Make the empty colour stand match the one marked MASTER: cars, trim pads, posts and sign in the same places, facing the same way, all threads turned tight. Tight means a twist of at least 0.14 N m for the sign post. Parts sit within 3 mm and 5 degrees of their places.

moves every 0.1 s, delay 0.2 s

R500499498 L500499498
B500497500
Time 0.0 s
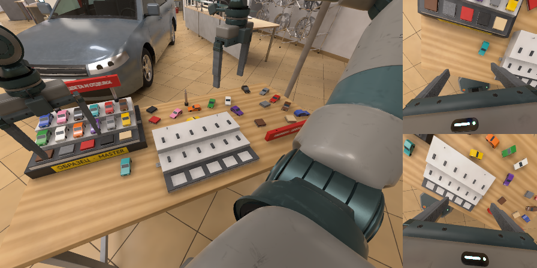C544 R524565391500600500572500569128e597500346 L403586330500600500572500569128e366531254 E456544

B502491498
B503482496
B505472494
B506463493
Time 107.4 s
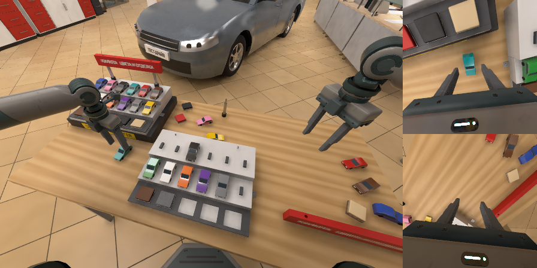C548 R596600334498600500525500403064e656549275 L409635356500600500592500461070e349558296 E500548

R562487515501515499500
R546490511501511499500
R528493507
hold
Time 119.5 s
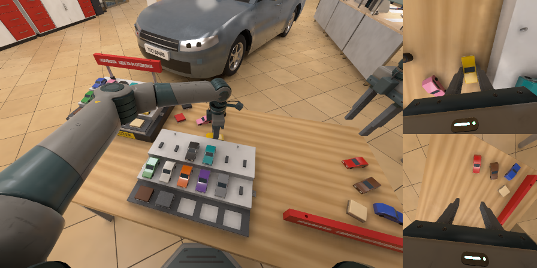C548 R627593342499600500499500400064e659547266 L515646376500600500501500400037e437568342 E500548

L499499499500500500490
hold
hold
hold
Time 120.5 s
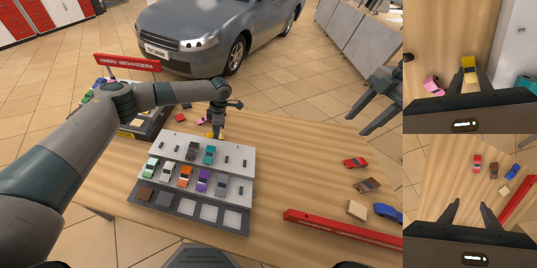C548 R627593342499600500499500400064e659547266 L515644376500600500501500400037e437567342 E500548

L501438491500506500500e499465502
L504451480500514500500e501471502
L507466468500523500500e501479501
L511480454499534500500
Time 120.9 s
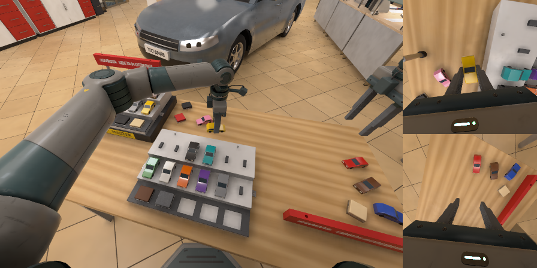C548 R627593342499600500499500400064e659547266 L515627375500600501499501400037e435557343 E500548

L515487443499543500500
L516493436499548500500
L517496433500550500500
L517498432500551500500
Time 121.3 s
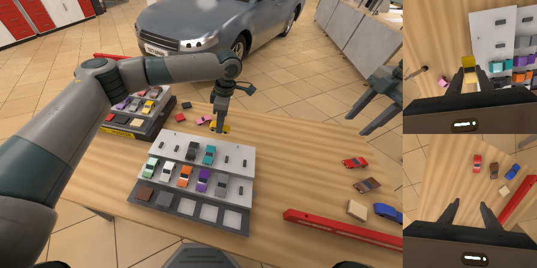C548 R627593342499600500499500400064e659547266 L518618363500600501468501405037e435551343 E500548

L517499431500552501500e519499500
L517500431499552501500e523498500
L517500431499552501500
L517500432499551500500
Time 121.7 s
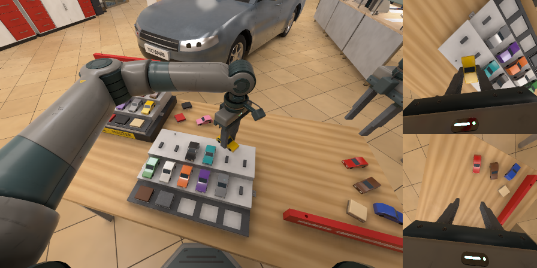C548 R627593342499600500499500400064e659547266 L524617342500600501423501437037e438552343 E500548

L517501433499550500500
L515504440499545500500
L512509449500538500500
L508522463500527500500
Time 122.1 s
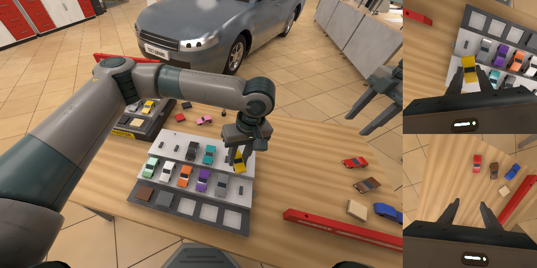C548 R627593342499600500499500400064e659547266 L529617321500600501401500488037e447551342 E500548

L505534476500517500500
L502539487499509500500
L501535493
L500523497
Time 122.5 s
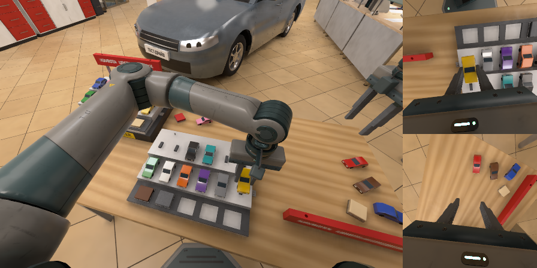C548 R627592342499600500499500400064e658547266 L532623308499600501403499523037e455555341 E500548

L499512498
R499498498
hold
hold
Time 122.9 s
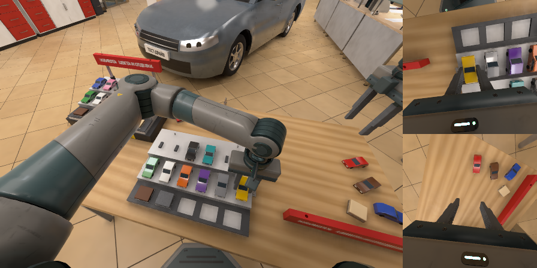C548 R627592342499600500499500400064e659547266 L533632306500600500404500527037e456561341 E500548

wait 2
L499500499
L499502499
L499504499
L499506499
L499507499
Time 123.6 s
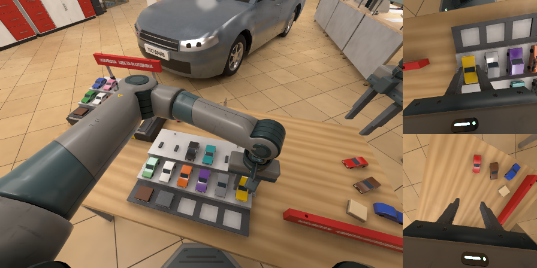C548 R627592342499600500499500400064e659547266 L533633306500600500404500527037e456561341 E500548

L498507499
L499505499
L499503499
hold
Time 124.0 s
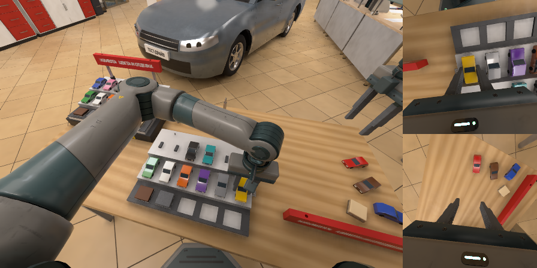C548 R627592342499600500499500400064e659547266 L533635306500600500404500527037e456563341 E500548

L499500499501500499515
hold
L499499499500500500500
L499499499
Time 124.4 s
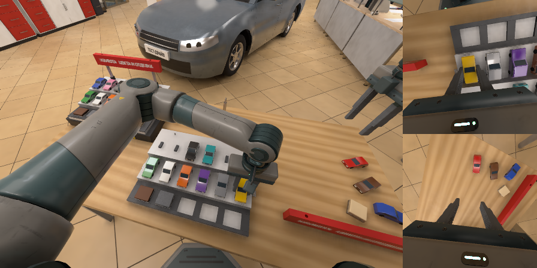C548 R627592342499600500499500400064e659547266 L533636306500600500404500527049e456563341 E500548

hold
hold
L499492499
L499483499
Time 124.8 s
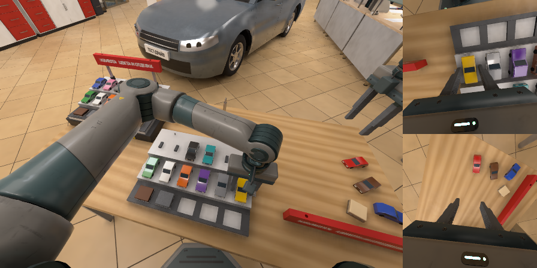C548 R627592342499600500499500400064e659547266 L533636306500600500404500527052e456564341 E500548

L499471499
L499463499
L499462499
L499468499
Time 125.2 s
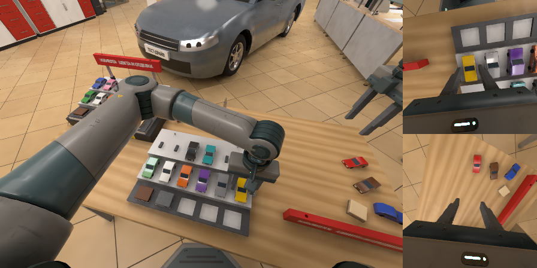C548 R627592342499600500499500400064e659547266 L533632306500600500404500527052e456561341 E500548

L499479499
L499489499
hold
hold
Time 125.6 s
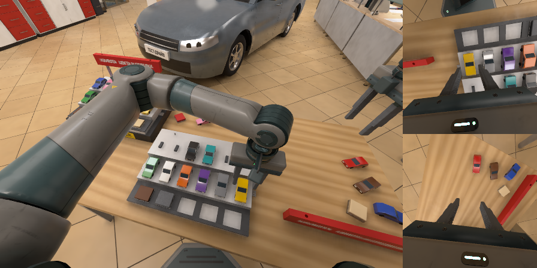C548 R627592342499600500499500400064e659547266 L533622306500600500404500527052e456554341 E500548

hold
B500500499
B500500493
B499500480
B498499466
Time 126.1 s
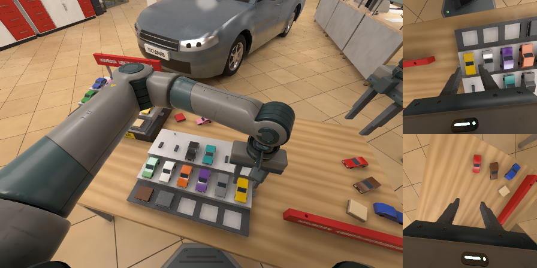C548 R627592342499600500499500400064e659547266 L533621306500600500404500527052e456554341 E500548

B497499453
B496499442
B495499433
B495498428
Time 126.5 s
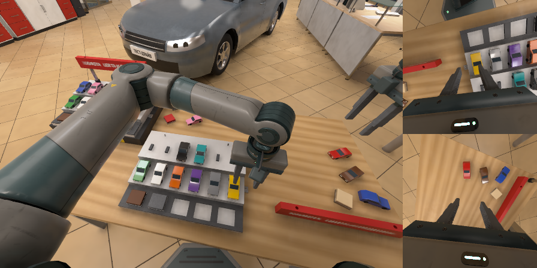C548 R627592342499600500499500400064e659547266 L533621306500600500404500527052e456554341 E500548

B495498425
B495498425
B495499428
B496499435
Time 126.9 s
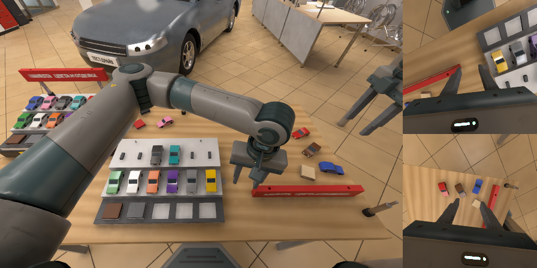C548 R627592342499600500499500400064e659547266 L533621306500600500404500527052e456554341 E500548

B496499444
B497499455
B498499468
B499500482
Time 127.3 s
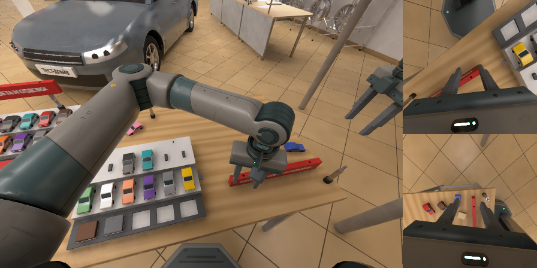C548 R627592342499600500499500400064e658547266 L532621306500600500404500527052e455554341 E500548

hold
hold
hold
hold
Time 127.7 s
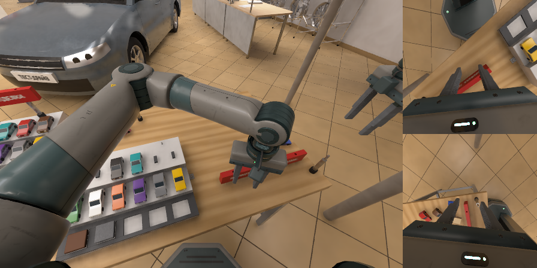C548 R627592342499600500499500400064e658547266 L532621306500600500404500527052e455554341 E500548

hold
hold
hold
hold
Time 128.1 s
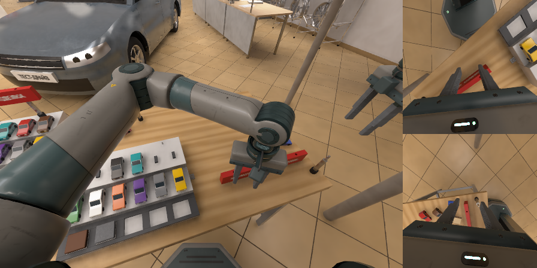C548 R627592342499600500499500400064e659547266 L533621306500600500404500527052e456554341 E500548

L492499505500497500504
L484498512500494500500
L470497524500489500500
L457495535500485500500
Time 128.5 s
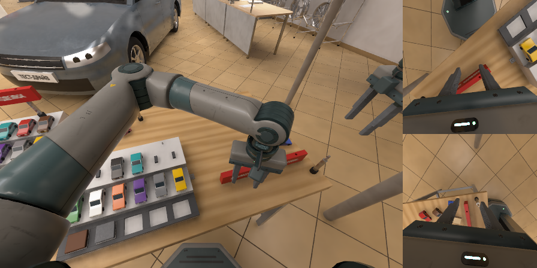C548 R627592342499600500499500400064e658547266 L532621307500600500403500525056e455554341 E500548

L446494545500480500500
L438494552500477500500
L434494555500476500500
L433494557500475500500
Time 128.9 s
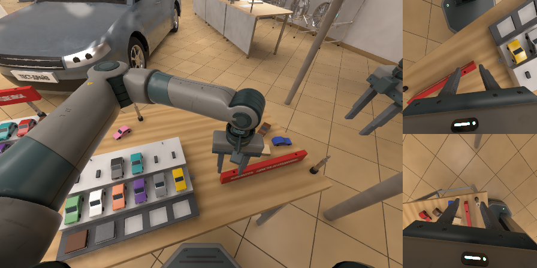C548 R627592342499600500499500400064e659547266 L519620318500600500400500509056e441553343 E500548

L432493557501475500500
L432493558501475500500
L431493557501475501500
L431493557500475501500
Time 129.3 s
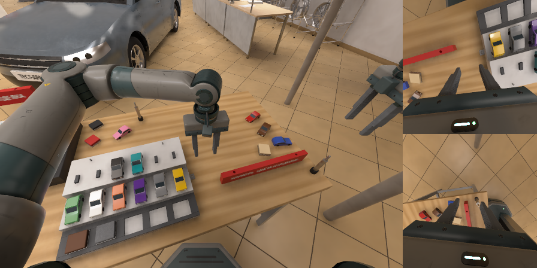C548 R627592342499600500499500400064e659547266 L499618337500600500402500482056e416553341 E500548

L431493557500475501500e449494481
L432493557500475500500e455495481
L432494557501474500500e461496482
L432494557501474500500e467496483
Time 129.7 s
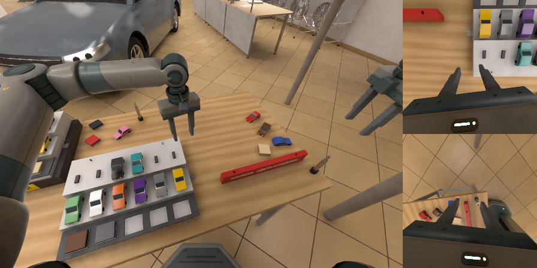C548 R627592342499600500499500400064e659547266 L478616355500600499410500456056e397552335 E500548

L431494558501474500500
L431493558501475501500
L431493558501475501500
L432493557501475501500
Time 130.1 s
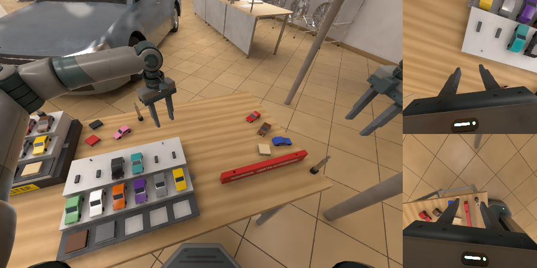C548 R627592342499600500499500400064e659547266 L457615374501600499427500432056e385550330 E500548

L432494557501475501500
L432494556501475501500e504496502
L436494554501476501500e512495507
L442494549501478501500e516494508
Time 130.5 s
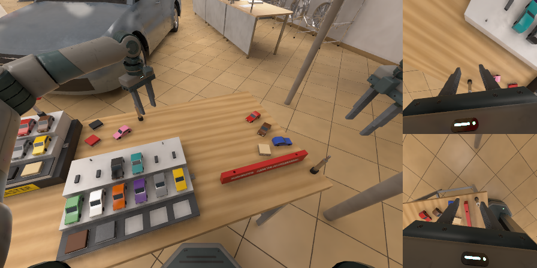C548 R628592342499600500499500400064e659547266 L436613393500600499448499415056e381549327 E500548

L453495539501483501500
L465496529502487501500
L479497517
hold
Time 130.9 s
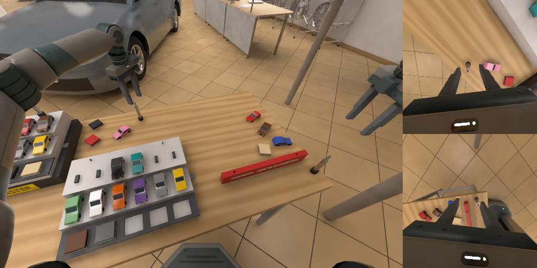C548 R628592342499600500499500400064e659547265 L418611408501600499469499405056e385547329 E500548

L496499502501499500500
hold
hold
L500500499
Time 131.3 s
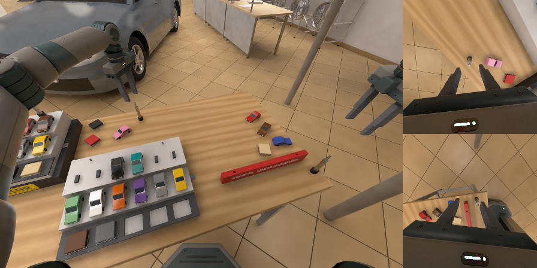C548 R628592342499600500499500400064e659547266 L415610411500600500473500404056e387547330 E500548

L500501499
L501508498
L502518497
L502533497
L501545498
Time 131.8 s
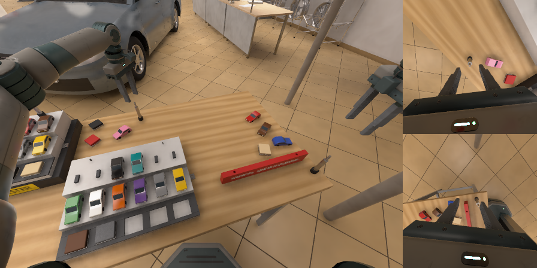C548 R628592342499600500499500400064e659547266 L415612411500600500473500404056e387547330 E500548

L500554498
L499555498500500500500e506527502
L499549498
L499538499
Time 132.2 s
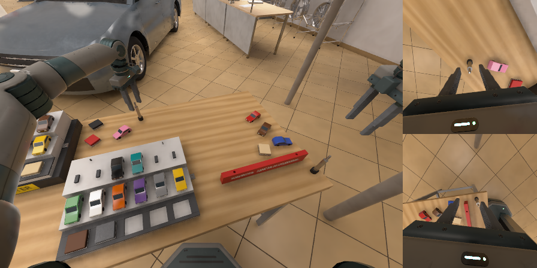C548 R628592342499600500499500400064e659547266 L415626411500600500473500404056e387554330 E500548

L500524499
hold
hold
hold
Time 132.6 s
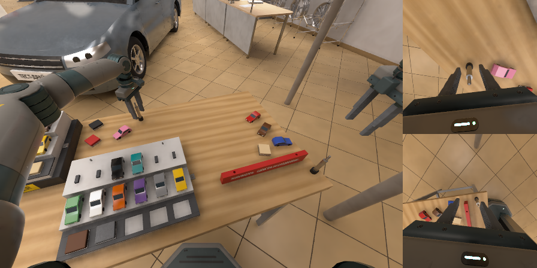C548 R628592342499600500499500400064e659547265 L415638411500600500473500404056e388561330 E500548

hold
L499499499500500500460
L499499499500500500460
L499499498500500500460
L499499498500500500473
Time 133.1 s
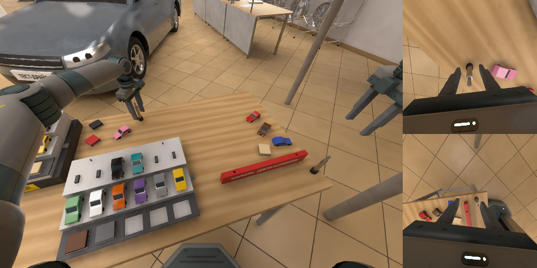C548 R628592342499600500499500400064e659547265 L415639411500600500473500404056e388562330 E500548

hold
hold
hold
hold
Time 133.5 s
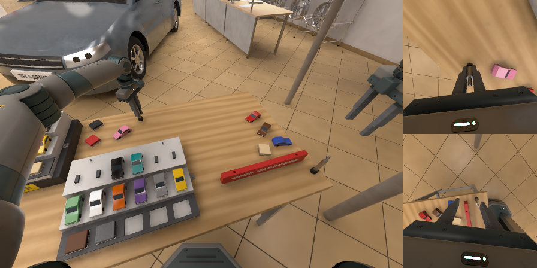C548 R628592342499600500499500400064e659547265 L415639411500600500473500404015e388562330 E500548

L498490497500499500500
L497479492500496500500
L492467478500487500500
L487462461500477500500
L480463441500466499500e443481463
L475467426500458499500
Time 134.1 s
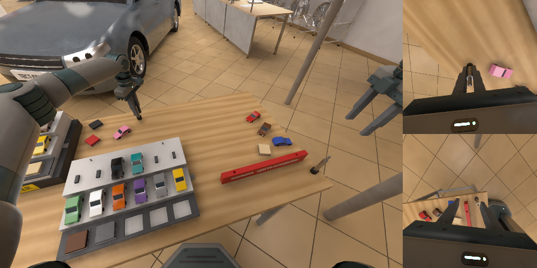C548 R627592342499600500499500400064e659547265 L415634409500600500477500403015e384559329 E500548

L472471416499452499500
L471475412498449499500
L471476411498448499500
L470477410498447499500e449491434
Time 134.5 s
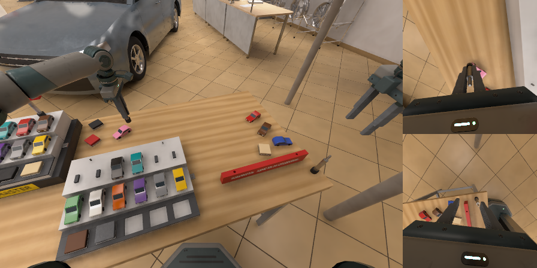C548 R628592342499600500499500400064e659547266 L408623389499600502518502402015e364553315 E500548

L470478410498447499500e453492430
L471481411499448499500e459493429
L474488419499453499500e466496433
L478496431499460499500e475498442
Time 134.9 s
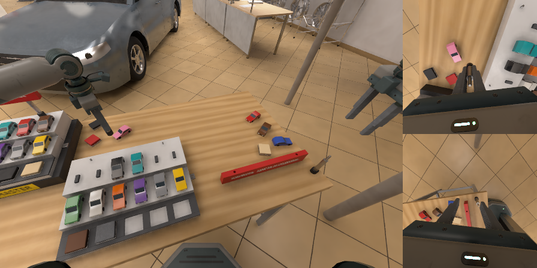C548 R628592342499600500499500400064e659547266 L399616362500600501568501427015e347551294 E500548

L484507450498471499500
L490516468498481500500
L495515483
hold
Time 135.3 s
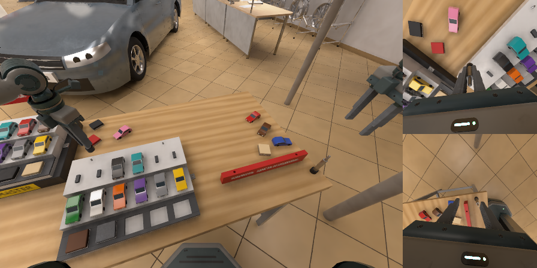C548 R628592342499600500499500400064e659547266 L391614340500600501594500465015e337550274 E500548

hold
L500501498
L500500498
hold
